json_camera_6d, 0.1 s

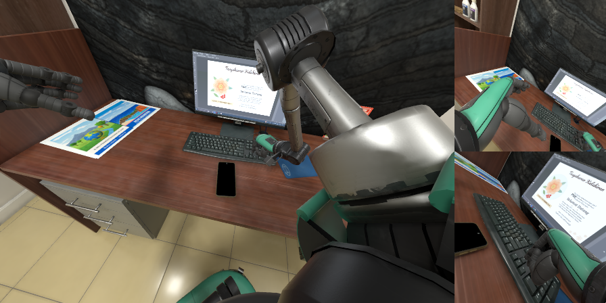R 121 -2 692, -28 40 87, -44 -86 25, 0, tips 21 44 80, 17 47 124, 6 44 74, -10 40 66, -22 39 59. L -255 -94 259, 60 -1 80, 62 63 -47, 96, tips 15 12 123, 21 -106 124, 4 -106 125, -13 -107 122, -28 -104 102. Camera 525, 8 -71 -70
{"right": {"position": [0.121, -0.002, 0.692], "rotation": [-0.851, 0.315, -0.421, -0.443, -0.860, 0.251], "gripper": 0.000, "thumb": [0.021, 0.044, 0.080], "index": [0.017, 0.047, 0.124], "middle": [0.006, 0.044, 0.074], "ring": [-0.010, 0.040, 0.066], "little": [-0.022, 0.039, 0.059]}, "left": {"position": [-0.255, -0.094, 0.259], "rotation": [0.498, -0.778, -0.383, 0.622, 0.628, -0.467], "gripper": 0.096, "thumb": [0.015, 0.012, 0.123], "index": [0.021, -0.106, 0.124], "middle": [0.004, -0.106, 0.125], "ring": [-0.013, -0.107, 0.122], "little": [-0.028, -0.104, 0.102]}}

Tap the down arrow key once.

{"right": {"position": [0.117, 0.001, 0.694], "rotation": [-0.842, 0.322, -0.432, -0.456, -0.853, 0.254], "gripper": 0.000, "thumb": [0.021, 0.044, 0.081], "index": [0.017, 0.048, 0.125], "middle": [0.006, 0.044, 0.075], "ring": [-0.010, 0.040, 0.066], "little": [-0.022, 0.039, 0.059]}, "left": {"position": [-0.254, -0.094, 0.259], "rotation": [0.498, -0.778, -0.383, 0.622, 0.629, -0.467], "gripper": 0.096, "thumb": [0.015, 0.012, 0.123], "index": [0.021, -0.106, 0.124], "middle": [0.004, -0.106, 0.125], "ring": [-0.013, -0.107, 0.122], "little": [-0.028, -0.104, 0.102]}}
